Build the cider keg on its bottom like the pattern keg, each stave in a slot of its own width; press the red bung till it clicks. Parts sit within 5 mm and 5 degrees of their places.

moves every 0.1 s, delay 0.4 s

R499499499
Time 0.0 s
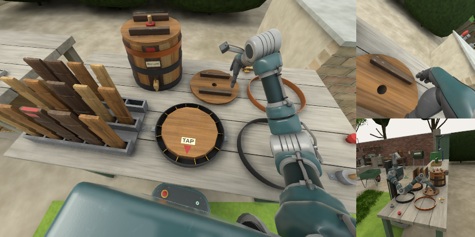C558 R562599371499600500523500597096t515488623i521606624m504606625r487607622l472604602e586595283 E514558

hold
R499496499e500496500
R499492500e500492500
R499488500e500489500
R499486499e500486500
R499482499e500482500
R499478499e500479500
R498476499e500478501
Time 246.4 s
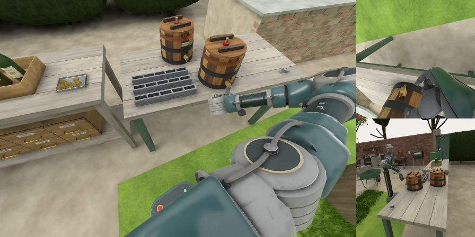C558 R566631373546501589500600499038t515511624i515583626m507544574r490540566l479539559e601558307 E469558

hold
hold
hold
hold
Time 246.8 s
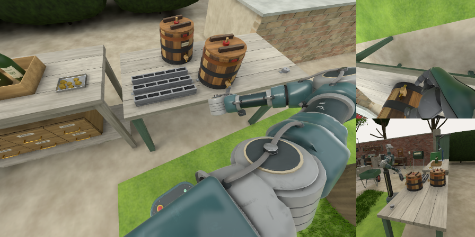C558 R566631373546500589500600500038t515511624i515583626m507544574r490540566l479539559e601558307 E469558

done
